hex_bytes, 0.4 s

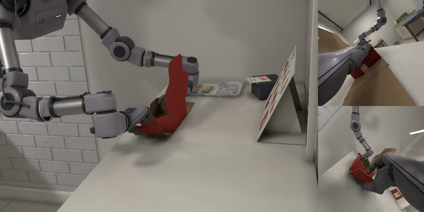R -98 518 1258, 34 78 53, 27 -62 74, 15, tips 15 26 125, 22 68 126, 5 43 74, -11 40 66, -27 38 59. L 6 595 1555, -21 81 -55, 37 59 72, 27, tips 52 -105 75, 30 -141 99, 5 -153 102, -20 -144 97, -44 -121 86. Base. Camera 588, -3 34 94, 100 8 0

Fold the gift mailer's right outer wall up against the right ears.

806808805800800800F1E80285E8007F57B0800800800800800800800800800800800800800800800800BB48048097F37FF7F27F48008008008008008008027F37F9800800800
